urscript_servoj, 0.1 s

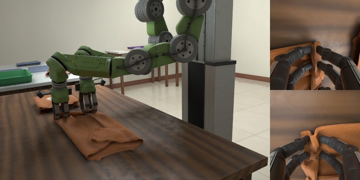R joints -13 -24 61 73 125 141 38, 437 -119 799, 1 0 -100, -17 98 0, 16, tips 18 -16 147, 18 16 147, -18 16 146, -18 -21 146. L joints -24 13 52 33 50 -102 152, 565 -99 807, 6 -36 -93, 11 -92 37, 3, tips 18 8 147, 18 -11 146, -18 -10 147, -18 11 147. Torso joints 659. Base. Camera 592 994 1156, -32 -92 -24, -94 34 -5
servoj([-0.2212, -0.4131, 1.0649, 1.2711, 2.1760, 2.4695, 0.6551]) # right
rq_move(223) # right
set_thumb([0.018, -0.016, 0.147]) # right
set_index([0.018, 0.016, 0.147]) # right
set_middle([-0.018, 0.016, 0.146]) # right
set_ring([-0.018, -0.021, 0.146]) # right
servoj([-0.4125, 0.2195, 0.9024, 0.5680, 0.8693, -1.7816, 2.6608]) # left
rq_move(249) # left
set_thumb([0.018, 0.008, 0.147]) # left
set_index([0.018, -0.011, 0.146]) # left
set_middle([-0.018, -0.010, 0.147]) # left
set_ring([-0.018, 0.011, 0.147]) # left
set_torso([0.659])
set_base([0.000, 0.000, 0.0000])

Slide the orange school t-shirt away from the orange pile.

servoj([-0.2199, -0.4113, 1.0584, 1.2697, 2.1821, 2.4665, 0.6570]) # right
rq_move(255) # right
set_thumb([0.018, -0.010, 0.147]) # right
set_index([0.018, 0.012, 0.146]) # right
set_middle([-0.018, 0.012, 0.146]) # right
set_ring([-0.018, -0.018, 0.146]) # right
servoj([-0.4120, 0.2199, 0.9020, 0.5679, 0.8699, -1.7807, 2.6604]) # left
rq_move(255) # left
set_thumb([0.018, -0.010, 0.138]) # left
set_index([0.018, 0.012, 0.135]) # left
set_middle([-0.018, 0.016, 0.134]) # left
set_ring([-0.018, -0.013, 0.134]) # left
set_base([0.000, 0.000, 0.0002])
